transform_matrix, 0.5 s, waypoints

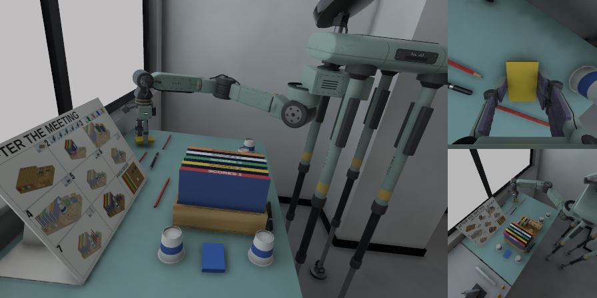R 854 4 815, 0 -1 -100, 48 -88 1, 50. Base. Camera 489 1032 1269, 2 -91 -41, -99 -7 10
matrix: 0.877 0.481 0.005 0.854 0.481 -0.877 -0.006 0.004 0.001 0.008 -1.000 0.815; gripper: 0.050
base: 0.000 0.000 0.000

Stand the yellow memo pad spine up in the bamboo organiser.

matrix: 0.488 0.873 0.007 0.852 0.873 -0.488 -0.002 0.006 0.002 0.007 -1.000 0.826; gripper: 0.045
